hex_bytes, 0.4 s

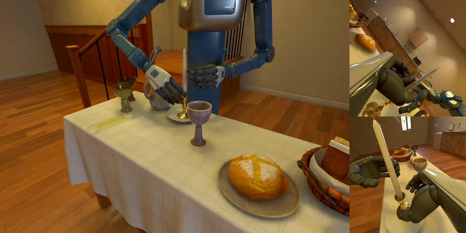R 15 348 942, 61 76 22, 34 0 -94, 77, tips 21 17 176, 30 116 178, 5 116 178, -18 116 173, -39 119 155. L 82 246 952, -100 -1 -9, -9 4 99, 69, tips 21 -22 176, 30 -111 178, 5 -112 178, -18 -113 173, -39 -115 155. Camera 492, -1 46 89, 100 3 0

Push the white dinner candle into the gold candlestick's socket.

6ED7FB4B18008008006D9800800800800800800800800800800800800800800800AEB7D75F58008008006E780080C8008007ED8008007F38008007F08007FB7EC800
